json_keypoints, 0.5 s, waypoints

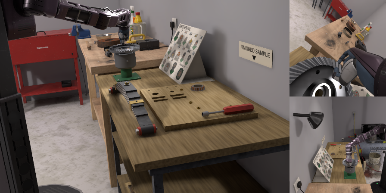R 653 -120 178, -3 -5 -100, 67 74 -6, 6, tips 15 28 90, 15 56 93, 5 38 53, -9 36 47, -18 35 43. Base. Camera -886 -1463 514, 75 59 -31, 60 -80 -7
{"arm": {"points": [657.0, -114.5, 297.5, 644.7, -129.9, 178.4, 662.0, -110.7, 177.0], "thumb": [15.0, 28.2, 90.5], "index": [14.5, 55.7, 93.1], "middle": [5.5, 37.8, 52.9], "ring": [-8.9, 35.9, 47.1], "little": [-18.3, 34.8, 42.7]}, "base": [0.0, 0.0, 0.000]}

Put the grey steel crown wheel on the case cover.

{"arm": {"points": [660.9, -108.7, 300.8, 650.5, -121.8, 181.6, 663.9, -106.9, 180.5], "thumb": [19.0, 55.2, 64.5], "index": [20.5, 27.8, 72.1], "ring": [-8.6, 35.8, 46.8], "little": [-18.0, 34.8, 42.7]}, "base": [0.0, 0.1, 0.000]}
